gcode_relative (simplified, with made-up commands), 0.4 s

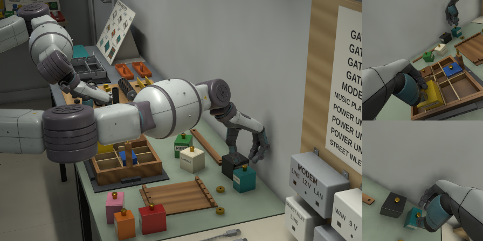R 994 -304 959, 0 -1 -100, 100 -5 0, 31, tips 21 32 153, 34 84 155, 9 84 154. L 615 24 984, 0 3 -100, -99 -13 -1, 6, tips 21 -45 154, 34 -71 154, 9 -71 154. Base. Camera 364 -1605 1708, 29 87 -40, 95 -32 -2

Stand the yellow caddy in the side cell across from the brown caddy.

T1 G91 G1 X0.0 Y0.0 Z0.0 A0.0 B0.0 C0.0 S31.4
T2 G91 G1 X-0.2 Y0.0 Z-5.4 A0.0 B0.0 C0.0 S0.0
